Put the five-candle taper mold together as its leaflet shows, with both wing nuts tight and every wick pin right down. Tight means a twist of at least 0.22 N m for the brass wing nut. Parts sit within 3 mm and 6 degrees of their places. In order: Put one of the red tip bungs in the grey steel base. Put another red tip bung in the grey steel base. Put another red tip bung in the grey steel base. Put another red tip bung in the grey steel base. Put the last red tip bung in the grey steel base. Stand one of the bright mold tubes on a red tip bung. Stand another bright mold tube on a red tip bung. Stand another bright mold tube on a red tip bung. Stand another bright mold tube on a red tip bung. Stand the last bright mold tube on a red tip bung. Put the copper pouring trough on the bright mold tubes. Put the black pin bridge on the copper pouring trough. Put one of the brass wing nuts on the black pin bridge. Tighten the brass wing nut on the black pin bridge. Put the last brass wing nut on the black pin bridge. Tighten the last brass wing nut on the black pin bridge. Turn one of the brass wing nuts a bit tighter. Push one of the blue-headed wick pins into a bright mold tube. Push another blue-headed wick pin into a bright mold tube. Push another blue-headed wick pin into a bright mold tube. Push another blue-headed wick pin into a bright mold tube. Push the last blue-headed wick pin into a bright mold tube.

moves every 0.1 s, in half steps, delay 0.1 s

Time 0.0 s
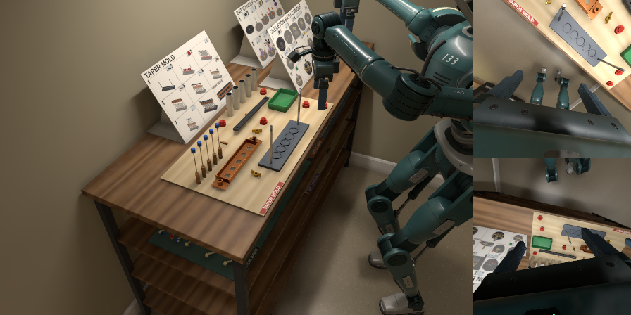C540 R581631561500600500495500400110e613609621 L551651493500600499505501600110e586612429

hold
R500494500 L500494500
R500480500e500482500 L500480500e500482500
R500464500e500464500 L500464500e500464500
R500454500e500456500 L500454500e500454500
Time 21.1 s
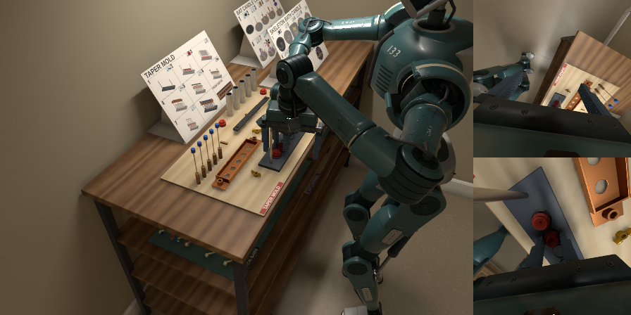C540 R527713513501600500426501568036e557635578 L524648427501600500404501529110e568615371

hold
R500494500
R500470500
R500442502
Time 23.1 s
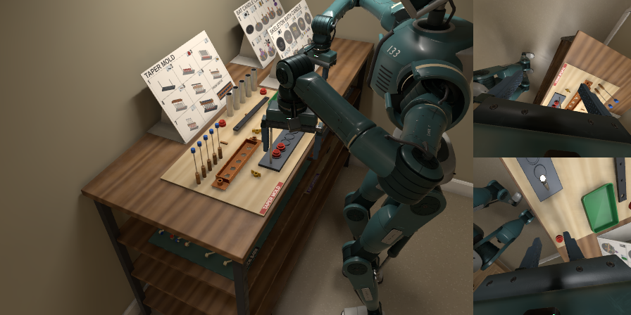C540 R565681566500600500426500568044e607618626 L524648427501600500404501529110e568615371

R540588556
R538586554
R532574545
R526556534
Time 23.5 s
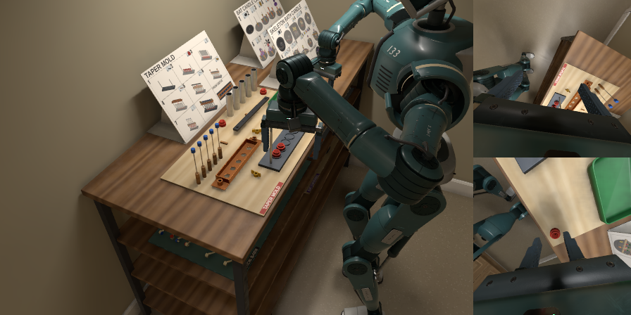C540 R574700578500600500426500568044e624626629 L524648427501600500404501529110e568615371

R514532520
hold
R500500500
hold
hold
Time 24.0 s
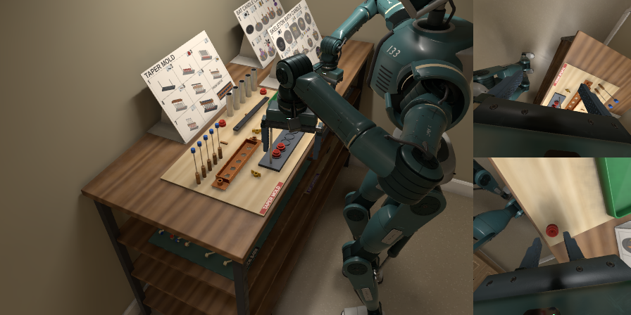C540 R576705581500600500426500568044e630627629 L524648427501600500404501529110e568615371

R500500500
R500506500
R500520500
R498532500
R498540500
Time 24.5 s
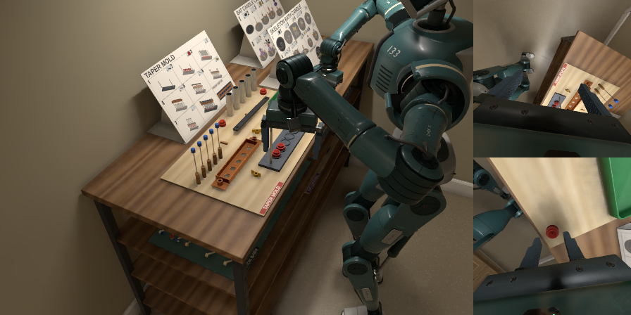C540 R576708581500600500426500568044e629628629 L524648427501600500404501529110e568615371

R500538502
R500528500
R500514500
R500504500
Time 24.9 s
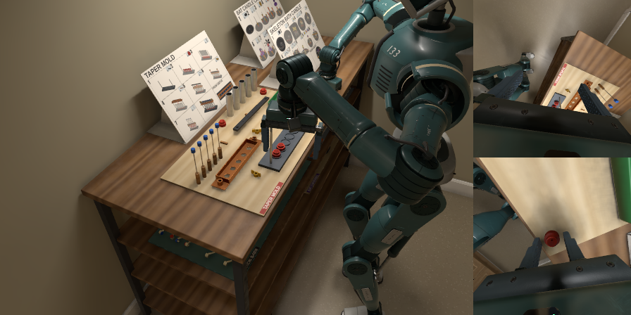C540 R576715581500600500426500568044e626630629 L524648427501600500404501529110e568615371

hold
R500500500500500500474
hold
hold
hold
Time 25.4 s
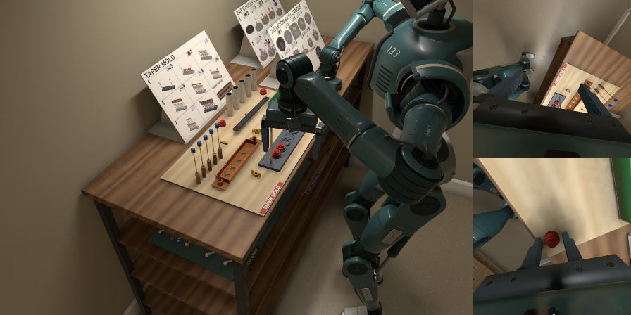C540 R576716581500600500426500568031e626630629 L524648427501600500404501529110e568615371

hold
hold
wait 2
R500492500
R498478498
